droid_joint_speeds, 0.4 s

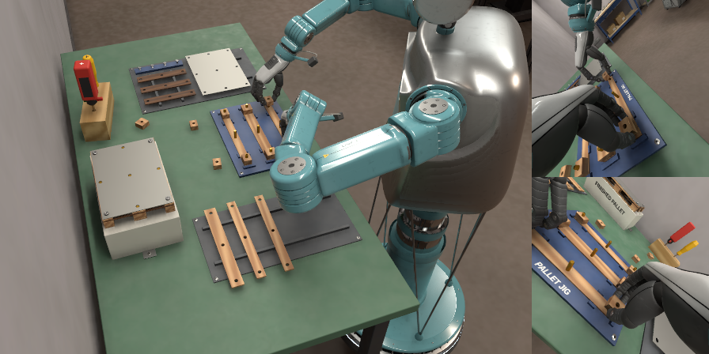R joints 82 47 -87 109 59 -52 29, 514 -134 38, 0 0 -100, 78 63 0, 17, tips 16 30 124, 21 63 125, 4 62 125. L joints 84 39 -94 127 49 -57 44, 397 39 38, -1 0 -100, -60 80 0, 24, tips 16 -27 125, 22 -66 126, 4 -67 125. Torso joints 289. Base. Camera 181 1145 1016, 18 -69 -70, -97 -26 0

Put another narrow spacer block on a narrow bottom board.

[-0.05, -0.01, -0.01, -0.02, -0.06, 0.04, 0.01, 0.98, 0.000, 0.000, 0.000, 0.000, 0.000, 0.000, 0.000, 0.000, 0.000, -0.06, -0.01, -0.02, -0.03, -0.07, 0.03, 0.00, 0.91, 0.000, 0.000, 0.000, 0.000, 0.000, 0.000, 0.000, 0.000, 0.000, 0.000, 0.000, 0.000, 0.000]
